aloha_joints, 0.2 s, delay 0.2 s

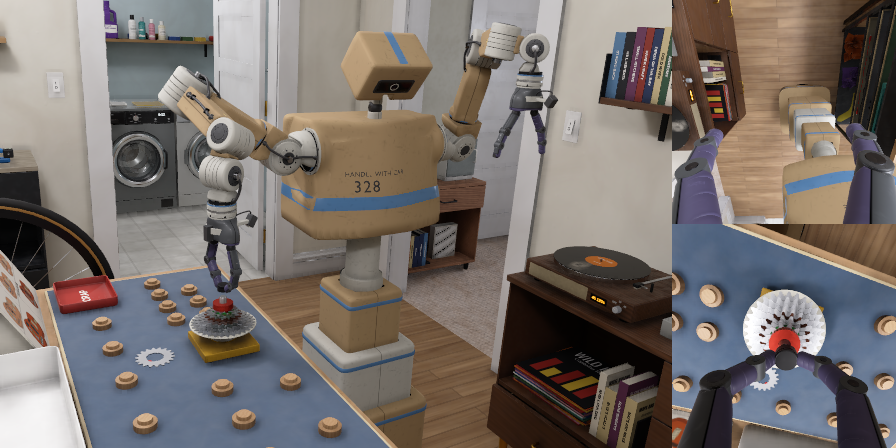R joints -4 123 -8 114 -63 25 105, 267 -521 1014, 0 0 -100, 97 25 0, 17, tips 0 -15 145, 0 19 145. L joints 162 -3 -146 74 -81 81 -137, 361 193 1274, 0 0 -100, 0 -100 0, 126, tips 0 75 146, 0 -74 147. Torso joints 517. Base. Camera 1430 -945 1540, -82 49 -30, 50 87 5
[2.824, -0.048, -2.545, 1.286, -1.407, 1.420, -2.393, 1.00, 0.000, 0.075, 0.146, 0.000, -0.074, 0.147, -0.062, 2.153, -0.141, 1.997, -1.107, 0.429, 1.832, 0.14, 0.000, -0.015, 0.145, 0.000, 0.019, 0.145, 0.517, 0.000, 0.000, 0.000]

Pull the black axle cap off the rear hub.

[2.823, -0.050, -2.546, 1.284, -1.406, 1.421, -2.393, 1.00, 0.000, 0.075, 0.146, 0.000, -0.074, 0.147, -0.229, 2.180, -0.096, 1.763, -1.069, 0.503, 1.694, 0.02, 0.000, 0.003, 0.137, 0.000, -0.007, 0.134, 0.517, 0.000, 0.000, 0.000]
